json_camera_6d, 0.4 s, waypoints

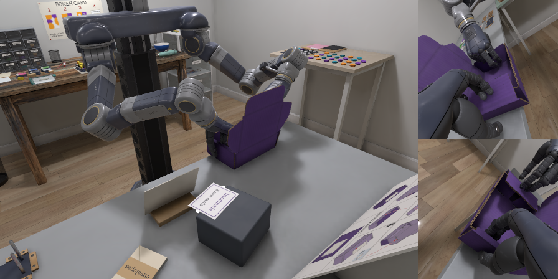R 29 38 831, 2 90 44, 74 -31 59, 11, tips 16 34 124, 23 57 124, 6 63 123, -10 44 55, -22 42 51. L 188 -67 911, -11 94 33, 65 -18 74, 48, tips 15 -16 125, 24 -80 127, 7 -78 126, -10 -41 66, -21 -40 59. Base. Camera 473, -5 -87 -50
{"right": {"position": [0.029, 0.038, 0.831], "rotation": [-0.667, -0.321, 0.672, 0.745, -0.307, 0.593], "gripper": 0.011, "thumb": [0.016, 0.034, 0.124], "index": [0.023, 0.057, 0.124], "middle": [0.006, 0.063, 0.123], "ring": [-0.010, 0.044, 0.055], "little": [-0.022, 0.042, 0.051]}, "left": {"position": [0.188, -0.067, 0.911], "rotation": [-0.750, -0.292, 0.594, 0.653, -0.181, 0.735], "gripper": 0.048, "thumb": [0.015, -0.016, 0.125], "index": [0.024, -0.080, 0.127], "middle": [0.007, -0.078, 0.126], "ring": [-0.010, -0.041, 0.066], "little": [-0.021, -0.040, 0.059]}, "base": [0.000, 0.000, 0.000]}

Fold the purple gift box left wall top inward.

{"right": {"position": [0.027, 0.040, 0.832], "rotation": [-0.660, -0.343, 0.668, 0.751, -0.319, 0.578], "gripper": 0.000, "thumb": [0.016, 0.044, 0.121], "index": [0.023, 0.057, 0.124], "middle": [0.006, 0.062, 0.123], "ring": [-0.010, 0.043, 0.056], "little": [-0.022, 0.042, 0.052]}, "left": {"position": [0.187, -0.054, 0.921], "rotation": [-0.750, -0.294, 0.592, 0.657, -0.232, 0.717], "gripper": 0.047, "thumb": [0.015, -0.016, 0.125], "index": [0.024, -0.080, 0.127], "middle": [0.006, -0.077, 0.125], "ring": [-0.010, -0.041, 0.066], "little": [-0.021, -0.040, 0.059]}, "base": [0.000, 0.000, 0.000]}
